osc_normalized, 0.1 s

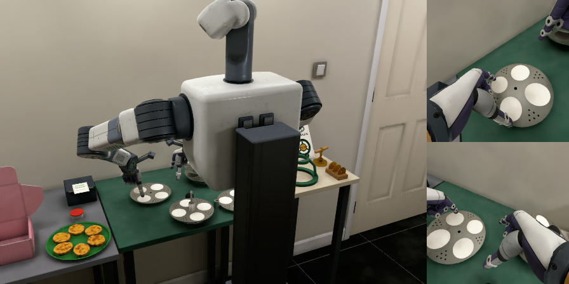R 648 -15 101, 3 27 -96, 99 -10 1, 70, tips 15 -12 123, 15 101 125, 6 44 74, -10 40 66, -22 39 59. L 656 144 48, -8 -21 -97, -99 10 6, 71, tips 15 11 123, 15 -105 124, 6 -44 74, -10 -40 66, -21 -39 59. Base. Camera -887 499 937, 84 -38 -39, -41 -91 1

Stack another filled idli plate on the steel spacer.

[0.004, 0.019, -0.030, 0.000, 0.000, 0.000, -0.45, 0.000, 0.000, 0.000, 0.000, 0.000, 0.000, 0.000, 0.000, 0.000, 0.000, 0.000, 0.000, 0.000, 0.000, 0.000, 0.034, 0.050, 0.005, -0.015, -0.030, -0.054, -0.48, 0.000, 0.000, 0.000, 0.000, 0.000, 0.000, 0.000, 0.000, 0.000, 0.000, 0.000, 0.000, 0.000, 0.000, 0.000, 0.000, 0.000, 0.000]
